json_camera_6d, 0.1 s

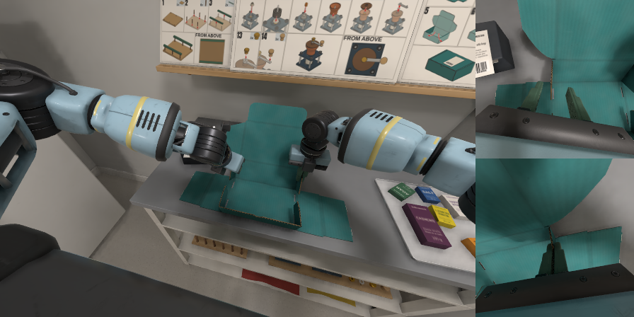R 217 66 583, 0 72 69, 97 17 -19, 2. L -20 22 570, 21 24 95, 89 35 -29, 46. Base. Head 14 44. Camera 519, 0 -72 -69
{"right": {"position": [0.217, 0.066, 0.583], "rotation": [0.254, -0.672, 0.696, 0.967, 0.173, -0.186], "gripper": 0.002}, "left": {"position": [-0.020, 0.022, 0.570], "rotation": [0.404, -0.905, 0.135, 0.890, 0.354, -0.288], "gripper": 0.046}, "base": [0.000, 0.000, 0.000], "head": [0.242, 0.761]}

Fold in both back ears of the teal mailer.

{"right": {"position": [0.215, 0.073, 0.578], "rotation": [0.250, -0.775, 0.581, 0.967, 0.170, -0.190], "gripper": 0.000}, "left": {"position": [-0.020, 0.026, 0.565], "rotation": [0.594, -0.791, 0.148, 0.769, 0.503, -0.394], "gripper": 0.053}, "base": [0.000, 0.000, 0.000], "head": [0.239, 0.761]}
